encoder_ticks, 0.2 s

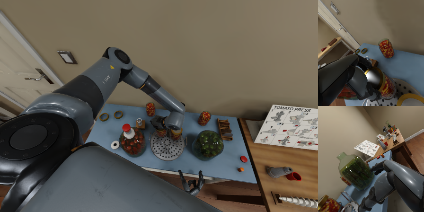R joints 9 21 -112 64 -52 -106 -130, 271 -93 81, 91 35 -22, 36 -93 0, 96, tips 17 -12 122, 29 104 124, 6 105 125, -13 40 67. L joints 79 37 -114 93 -114 79 -12, 435 170 160, 7 -4 -100, -12 -99 3, 65, tips 17 -4 124, 27 -86 125, 6 -84 124, -14 -43 57. Torso joints 846. Base. Head 25 53. Camera 118 32 833, 55 25 -80, 42 -91 0
2154,2287,776,2775,1457,843,573,96,17,-12,122,29,104,124,6,105,125,-13,40,67,2951,2471,747,3110,754,2951,1910,65,17,-4,124,27,-86,125,6,-84,124,-14,-43,57,846,0,0,2048,2331,2651

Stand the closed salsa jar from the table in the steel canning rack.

2154,2288,776,2775,1457,843,575,96,17,-12,122,29,104,124,6,106,125,-13,40,66,2929,2451,743,3081,742,2937,1912,50,20,-41,119,25,-66,123,6,-65,120,-13,-43,56,847,0,0,2048,2331,2651
